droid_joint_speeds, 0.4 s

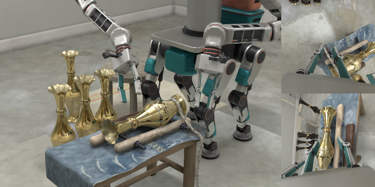R joints 89 15 -104 91 17 -36 -61, 586 126 436, 38 66 -65, 27 -75 -60, 72. L joints 4 26 -10 132 22 -91 -70, 431 365 431, 40 19 -90, 79 -58 23, 34. Torso joints 67. Camera 1667 1411 1152, -61 -69 -39, -75 66 0

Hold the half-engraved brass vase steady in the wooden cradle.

[0.15, -0.44, -0.05, -0.59, 0.77, -0.02, 0.03, 0.50, 0.40, -0.46, 0.16, -0.31, 0.47, -0.67, 0.32, 0.76, 0.000]
